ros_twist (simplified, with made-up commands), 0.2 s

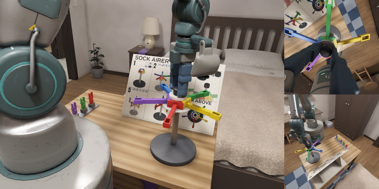R 428 -112 252, -1 0 -100, -49 -87 0, 32. Camera -121 -410 543, 69 58 -44, 65 -76 1

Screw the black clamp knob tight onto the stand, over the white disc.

twist: {linear: {x: -0.021, y: 0.021, z: -0.004}, angular: {x: 0.00, y: 0.00, z: -1.75}}
gripper: {position: 0.027}
